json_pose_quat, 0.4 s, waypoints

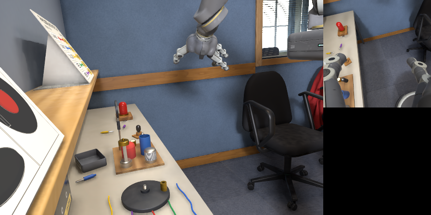R 402 -327 386, 3 -84 -54, -99 6 -14, 138, tips 0 -82 177, 30 124 157, 0 79 179, -30 124 157. Base. Camera 587 651 430, -2 -97 -23, -100 4 -8
{"arm": {"position": [0.402, -0.327, 0.386], "rotation": [0.302, 0.576, -0.663, 0.371], "gripper": 0.138, "thumb": [0.000, -0.082, 0.177], "index": [0.030, 0.124, 0.157], "middle": [0.000, 0.079, 0.179], "ring": [-0.030, 0.124, 0.157]}, "base": [0.000, 0.000, 0.000]}

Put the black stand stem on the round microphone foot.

{"arm": {"position": [0.486, -0.328, 0.324], "rotation": [0.131, 0.350, -0.855, 0.360], "gripper": 0.111, "thumb": [0.000, -0.071, 0.176], "middle": [0.000, 0.061, 0.178]}}
